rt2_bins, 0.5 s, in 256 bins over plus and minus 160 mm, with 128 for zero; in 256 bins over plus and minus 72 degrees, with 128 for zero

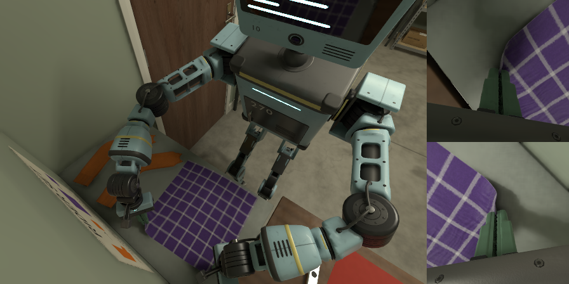R 662 -187 832, 13 22 -97, 82 -57 -2, 2. L 632 112 831, 17 -18 -97, -70 -72 2, 2. Base. Camera 694 129 1617, -48 -34 -81, -59 81 2

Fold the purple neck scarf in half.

0 70 124 190 125 127 172 255 67 126 189 130 129 86 255 128 128 128
